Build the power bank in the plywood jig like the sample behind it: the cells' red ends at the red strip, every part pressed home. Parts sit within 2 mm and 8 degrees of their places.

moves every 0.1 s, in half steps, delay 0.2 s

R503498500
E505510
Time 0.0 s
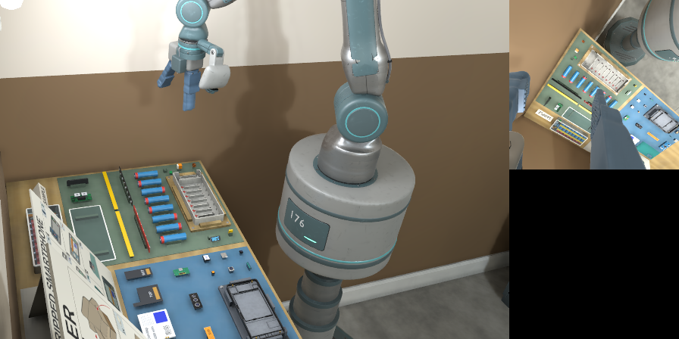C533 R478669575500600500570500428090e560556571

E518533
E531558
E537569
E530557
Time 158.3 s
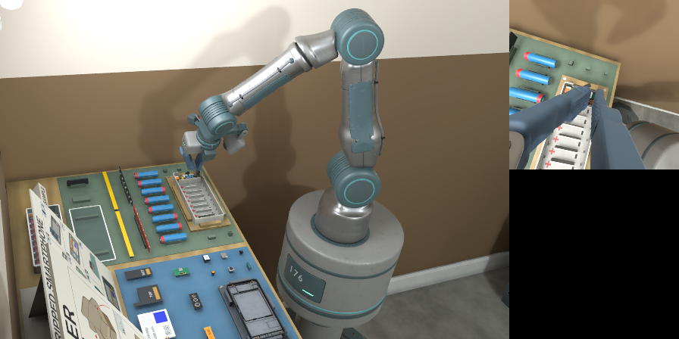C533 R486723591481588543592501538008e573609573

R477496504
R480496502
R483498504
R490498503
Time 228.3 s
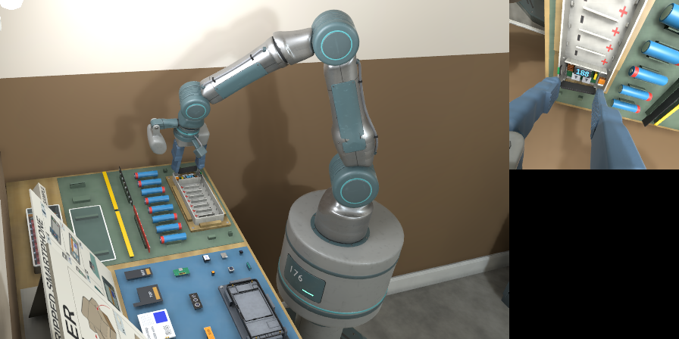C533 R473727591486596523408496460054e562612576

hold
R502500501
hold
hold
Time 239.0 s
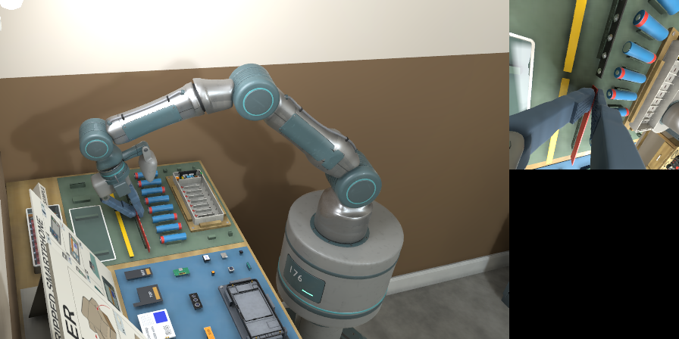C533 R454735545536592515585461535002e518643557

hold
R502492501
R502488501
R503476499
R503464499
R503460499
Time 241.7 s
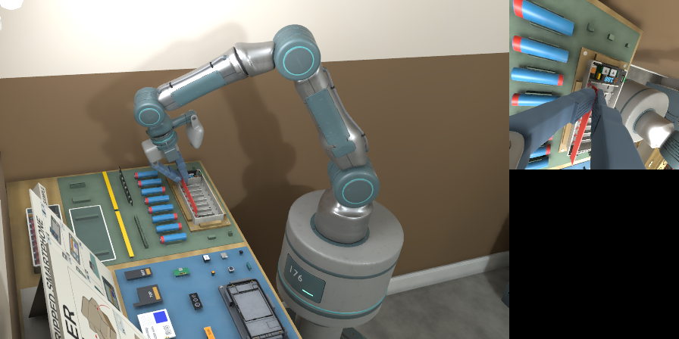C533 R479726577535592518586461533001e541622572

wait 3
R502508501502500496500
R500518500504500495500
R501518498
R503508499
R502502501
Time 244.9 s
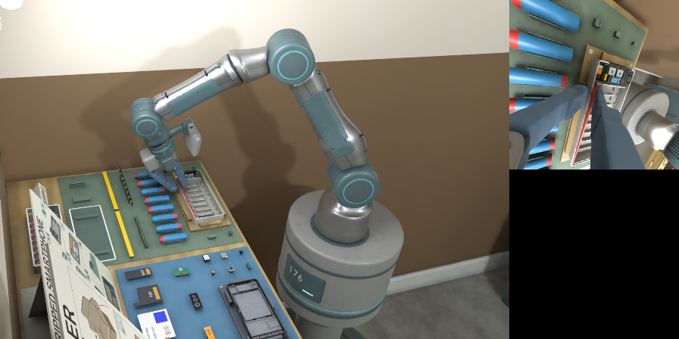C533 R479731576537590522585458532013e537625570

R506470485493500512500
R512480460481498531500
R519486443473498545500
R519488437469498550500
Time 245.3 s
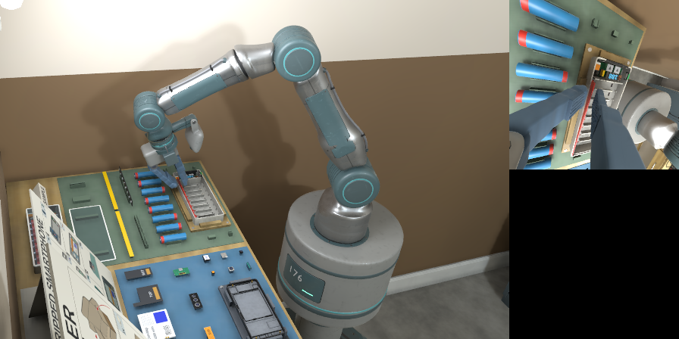C533 R479726572527595516588469535013e546619571

R513490451475498540500
R505492476487500521500
hold
hold
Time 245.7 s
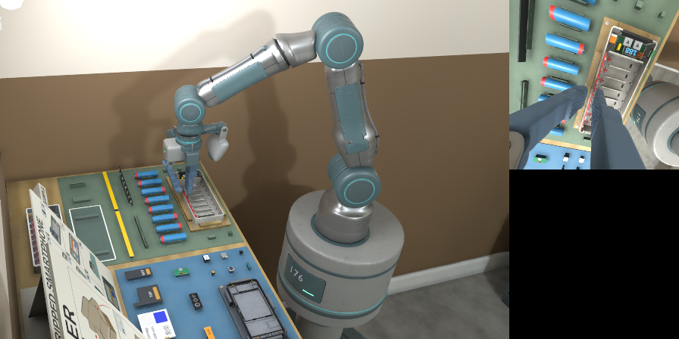C533 R482725562500600501592500538013e563612572

R504498502
hold
hold
hold
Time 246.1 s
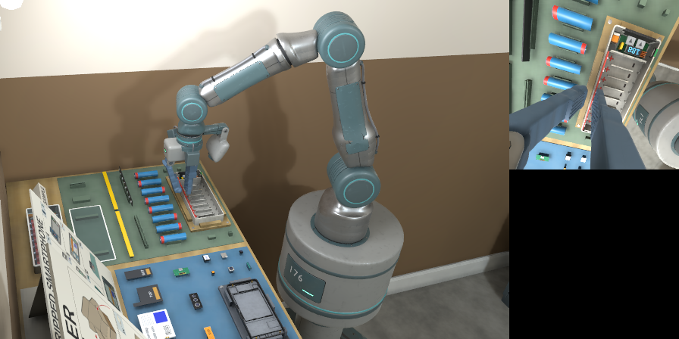C533 R482725562500600500593500538013e563612572

R504508495
R507518492
R507518492
R504512495
R503512497
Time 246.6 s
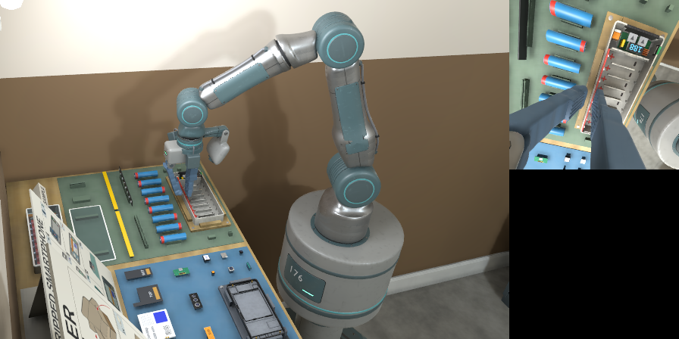C533 R483727561500600500593500538013e562612572

R503514497
R503516497
hold
hold
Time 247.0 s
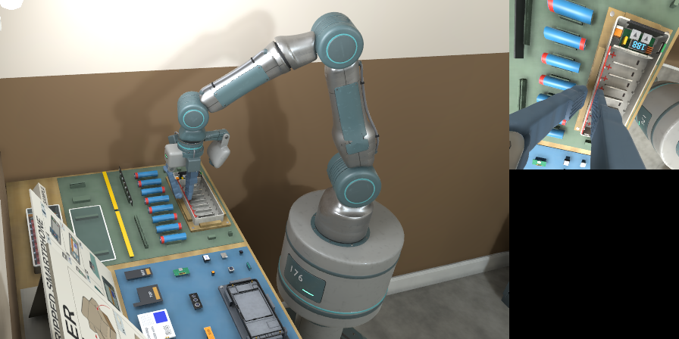C533 R483728561499600501593500538013e562612571

R503494503
R497478514
R484476543
R472488573
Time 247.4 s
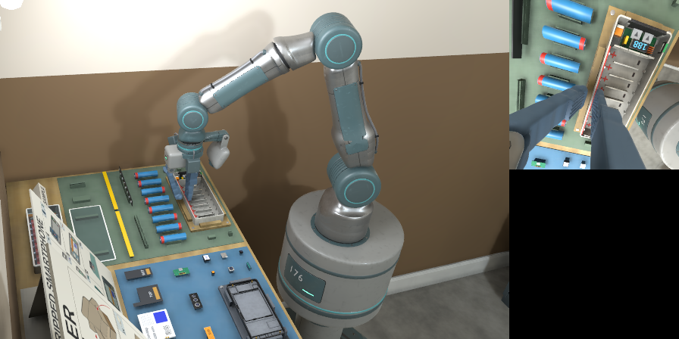C533 R483729561500600500593500538013e562612572

R464496587
R465500585
R475508567
R484516543
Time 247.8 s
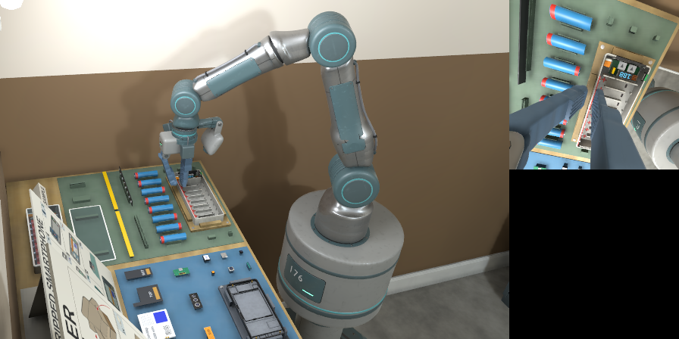C533 R477726574500600500593500538013e559613576

R496510516
R503502497
R506496490
R506496492
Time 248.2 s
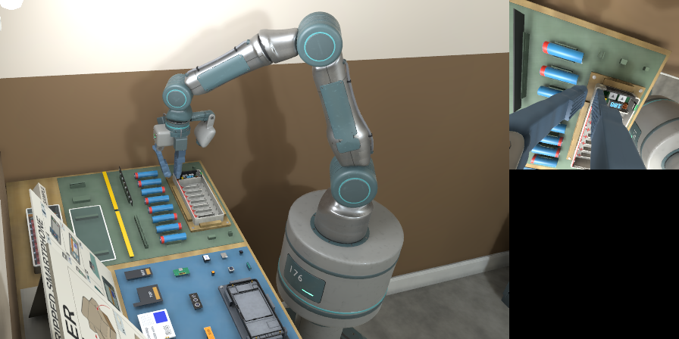C533 R473729584500600500593500538013e554615579

R505496493
R505498493
hold
hold
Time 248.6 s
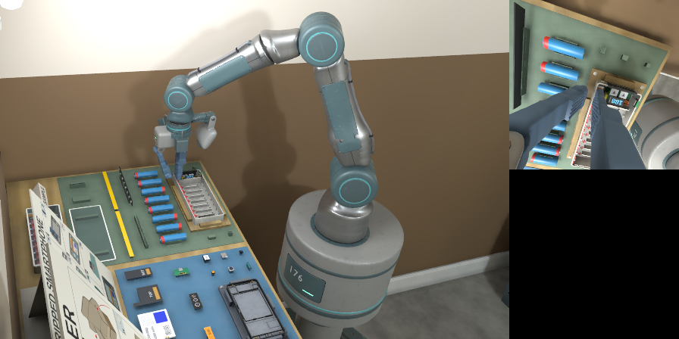C533 R473729582500600500593500538013e555615578

hold
R500496504
R498494510
R499486508
R504478500
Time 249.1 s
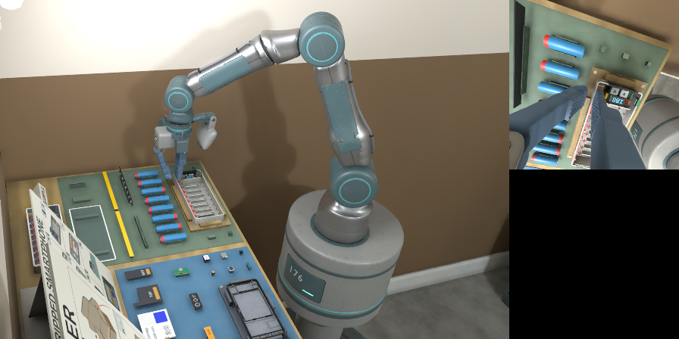C533 R473729583500600500593500538013e555615578

R516480472
R528488442
R534492427
R533494429
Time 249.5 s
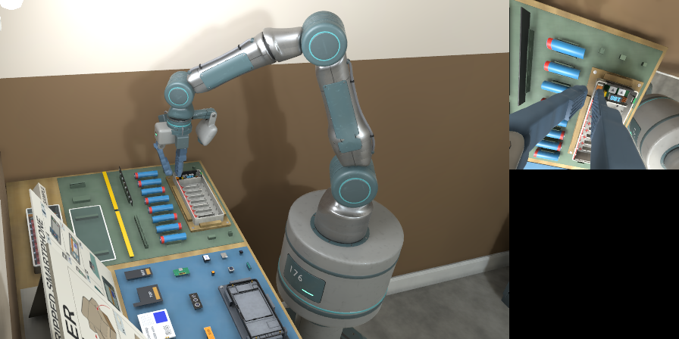C533 R474726581500600500593500538013e557614578

R527496444
R522496457
R515496469
R511496479
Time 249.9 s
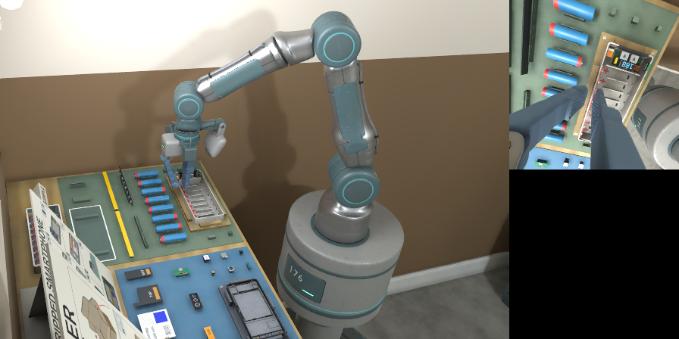C533 R481725566500600501593500538013e563612573

hold
R505498498
hold
hold
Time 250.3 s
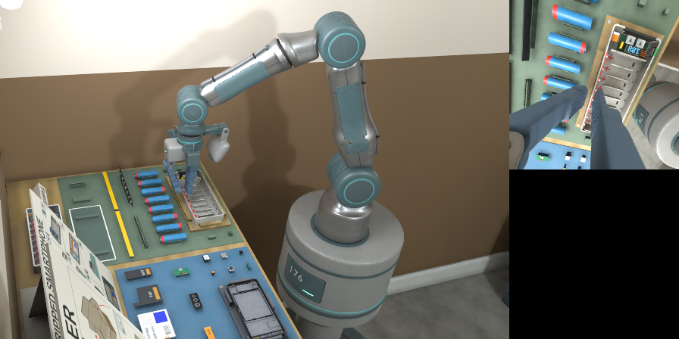C533 R482725562500600500593500538013e564612572

hold
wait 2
R503506497
R503516493
R503518493
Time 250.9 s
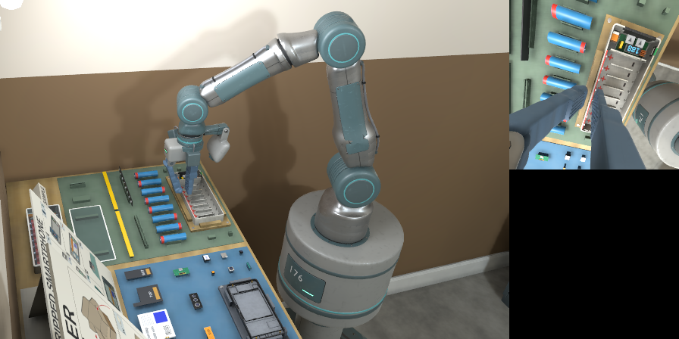C533 R482725562500600500593500538013e564612572

R504514495
R505512498
R503510497
R503508499
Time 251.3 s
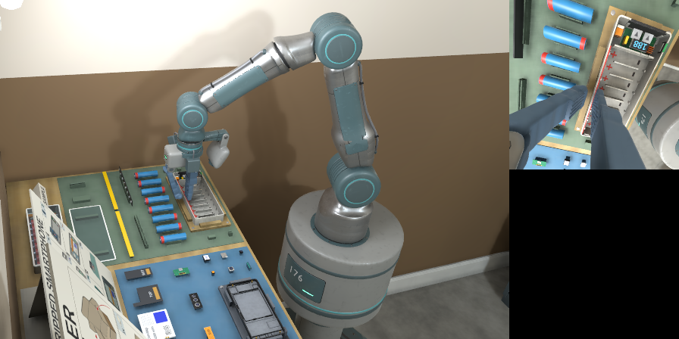C533 R483729561500600500593500538013e562612572

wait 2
R503514499
R503522499
R503530499
R503530499
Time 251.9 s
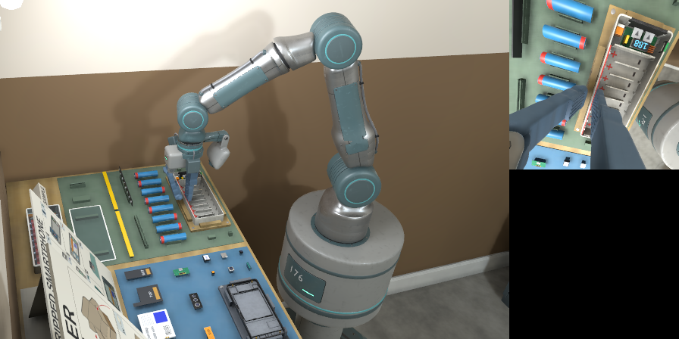C533 R483729561500600500593500538013e561612571

hold
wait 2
R503518499
R503508499
R503496499
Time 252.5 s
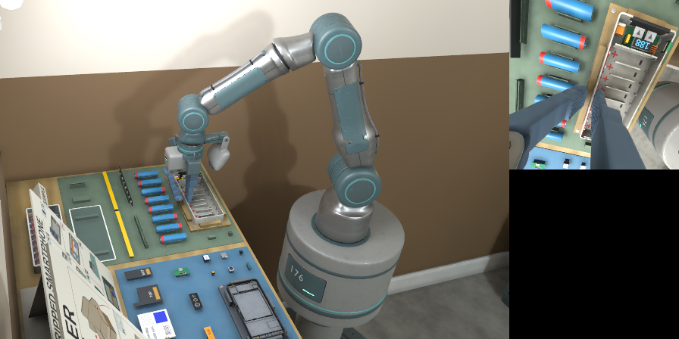C533 R483730561499600500593501538013e561613571

R504484500
R504476500
R504472500499502502500
R498480499499520497500
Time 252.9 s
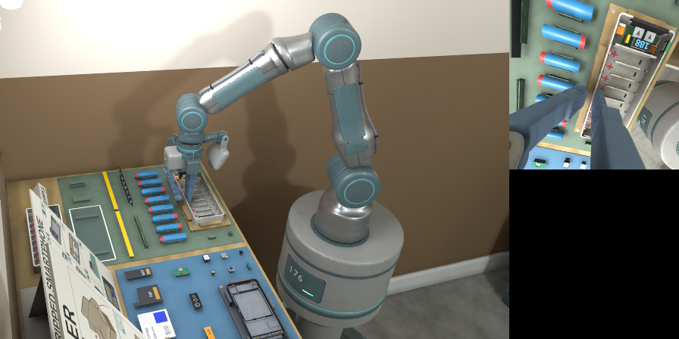C533 R483729560500600500593500538013e562612571

R489490500500540494500
R481496500501560492500
R478494499500574492500
R478492499499580490500
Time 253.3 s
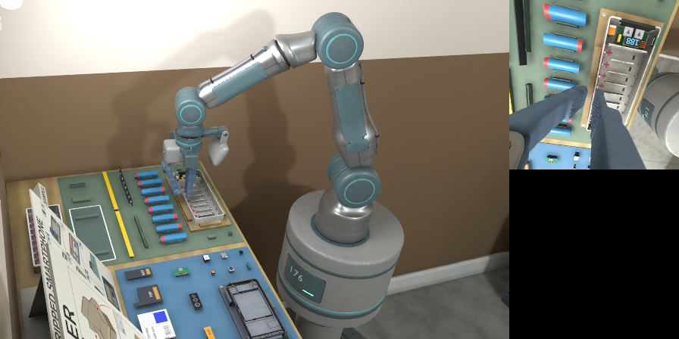C533 R482725560502600500597498524013e561612572

R478494499500580490500
R477494498496580491500
R478494497495580491500
R476494497494580492500
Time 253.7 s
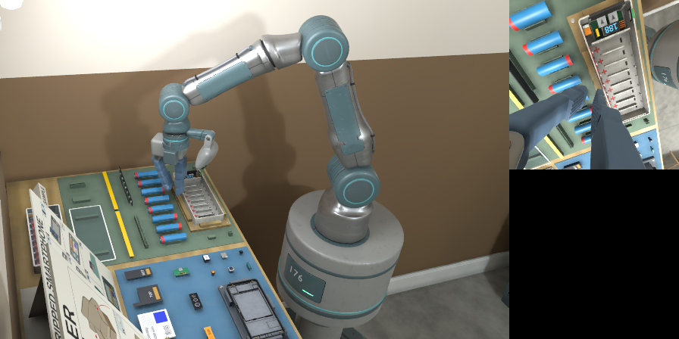C533 R475725560509599496591490460013e552616572

R475494496492580493500
R473496496491580494500
R475496497491580496500
R475496496489580499500
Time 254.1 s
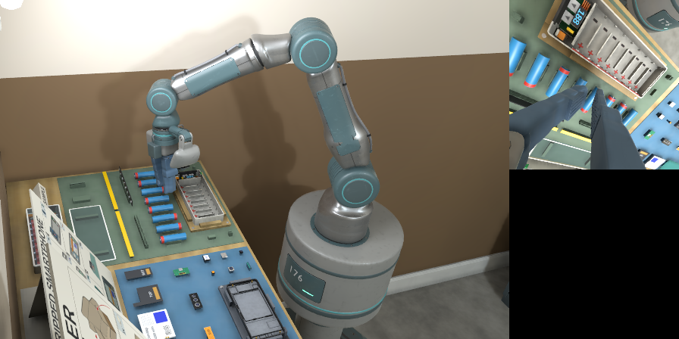C533 R470724559510599486558483420013e549617574

R473494497489580501500
R472496497490580500500
R470498497490580502500
R470498500491580505500
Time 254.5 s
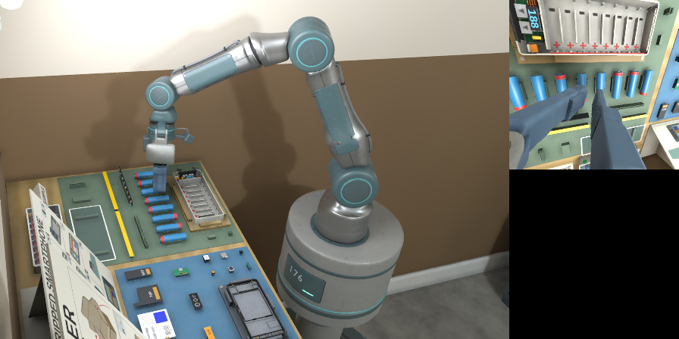C533 R464723559501597475503475403013e549618576

R471496502491580507500
R472496502492580506500
R472496501493578507500
R477498501494566508500
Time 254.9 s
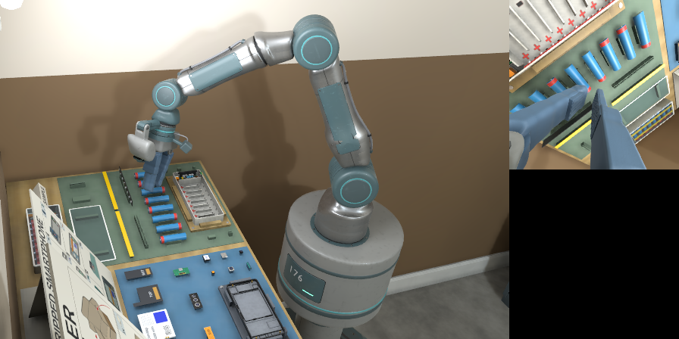C533 R457724559483595473448468420013e552616576

R483496501496550507500
R490498501498534506500
R493496501498524504500
R497496501499512502500
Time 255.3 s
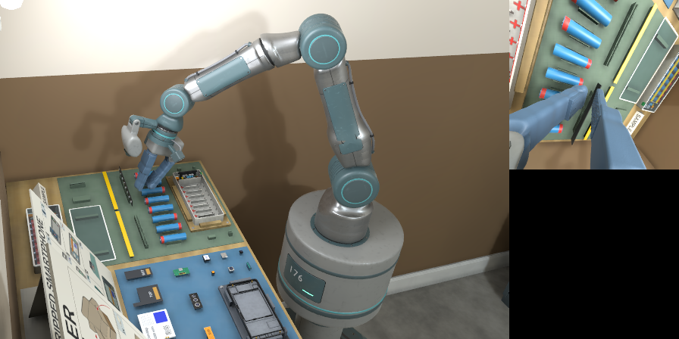C533 R452724559467593481419462456013e555615575

R502498501
hold
hold
hold
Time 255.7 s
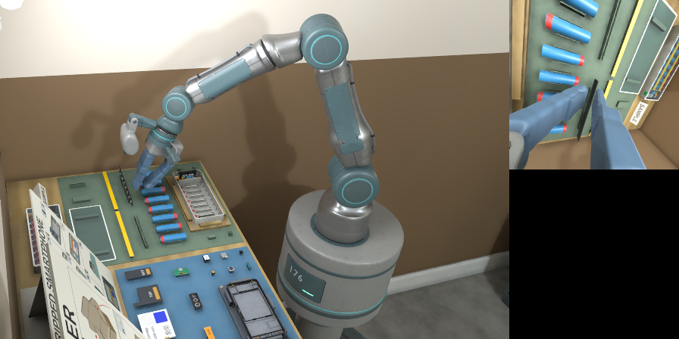C533 R450724559464592484415461465013e555615574

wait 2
R482520490
R466542484
R470546488
R491532496
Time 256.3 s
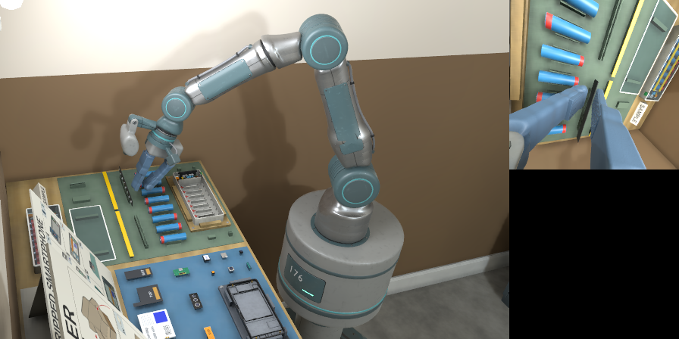C533 R448727558464592484415461465013e550617573

R503518499
R504512500
hold
hold
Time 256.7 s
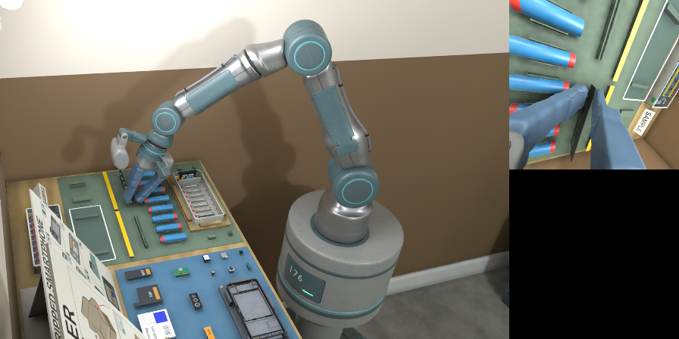C533 R445733557464592484415461465013e546619573

hold
R503498499500500500487
hold
hold
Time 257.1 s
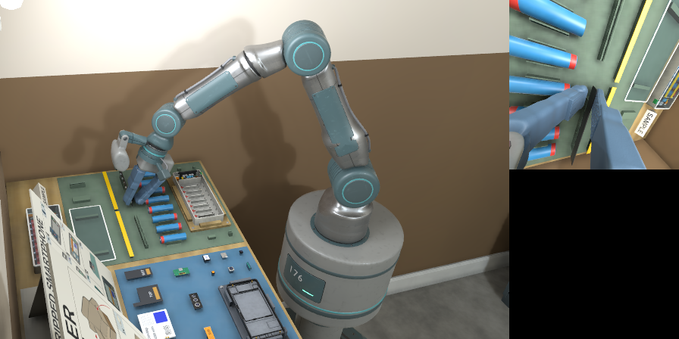C533 R445734557464592484415461465013e546619573

hold
hold
hold
hold
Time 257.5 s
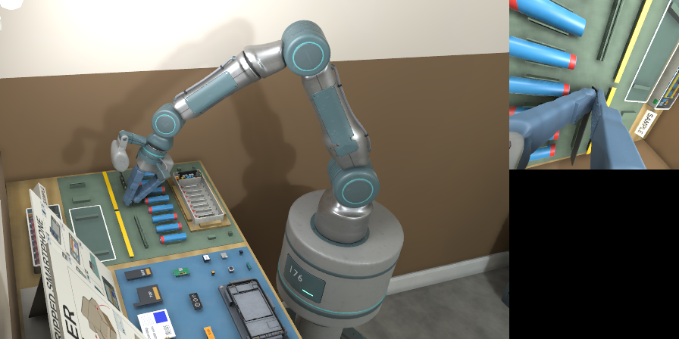C533 R445735557464592484415461465001e546619573

R502494501
R502488501
R502476501
R502466501
R504460500
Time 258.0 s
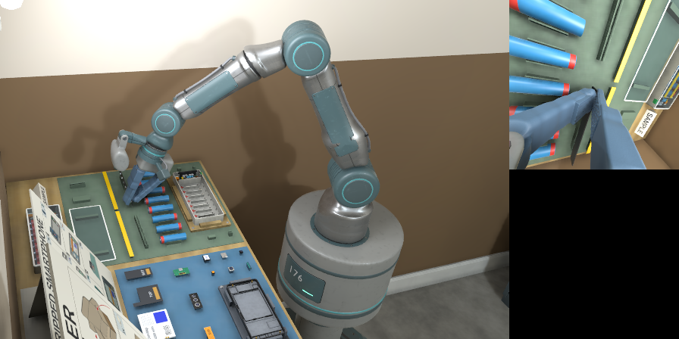C533 R445733557464592484415461465000e547619573

R506460500
R527472498
R552484496
R579486492
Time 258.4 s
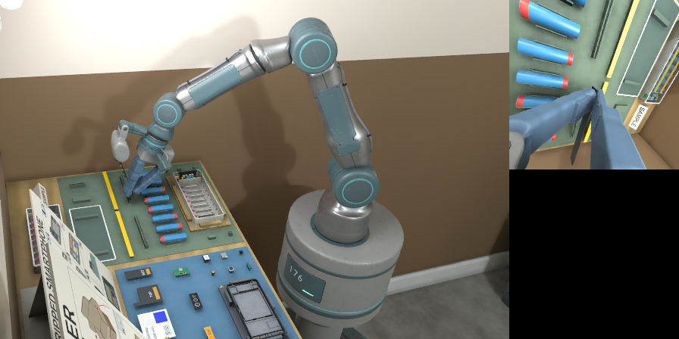C533 R446726557464592484415461465000e552616573

R595486490498500499500
R604488489496500498500
R603492491
R603494491
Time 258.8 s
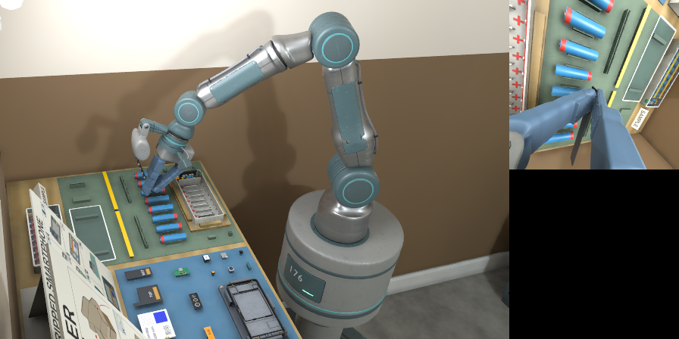C533 R463723555463592484415460465000e568610573

R602498490499500497500
R603500491497500497500
R601504492
R584504491498500499500
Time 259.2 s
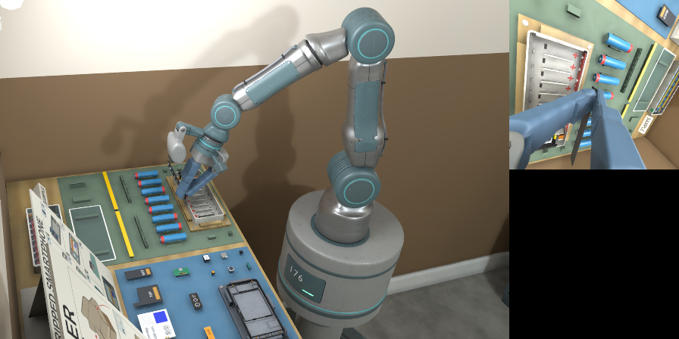C533 R485723553464592483415460466000e587607575

R563504494
R545502497
R531502498
R516504498
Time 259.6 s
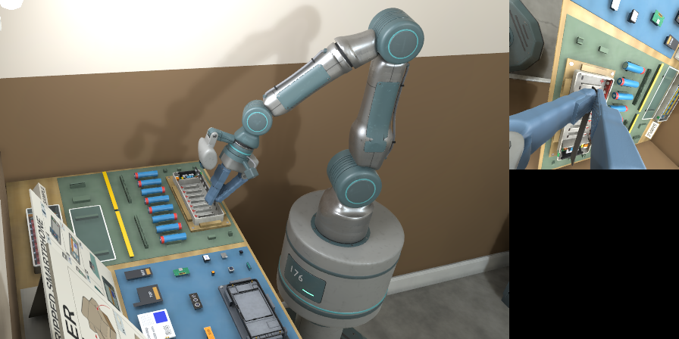C533 R501724552464591482415460467000e599607577

R506508500498500499500
hold
hold
R502498501
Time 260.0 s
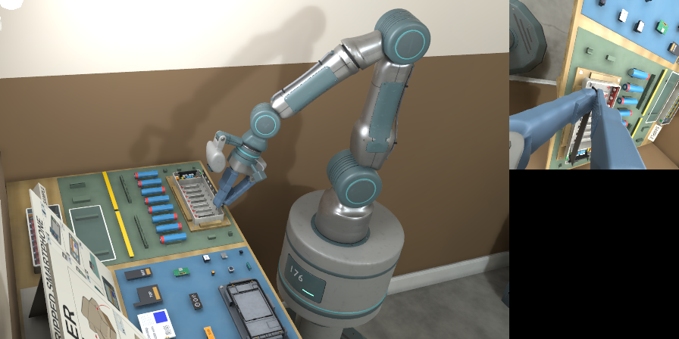C533 R504726551465592481415460467000e600607577

hold
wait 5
R501508498498500504500
R501518498498500506500
R503516499498500506500
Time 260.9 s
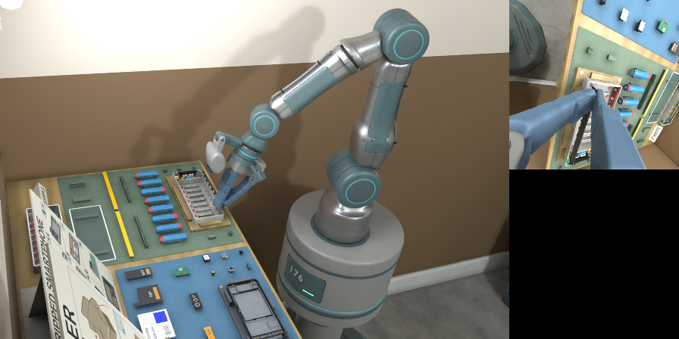C533 R504726551465592481415460467000e600607577

R502510501
R504504502
R506500502
hold
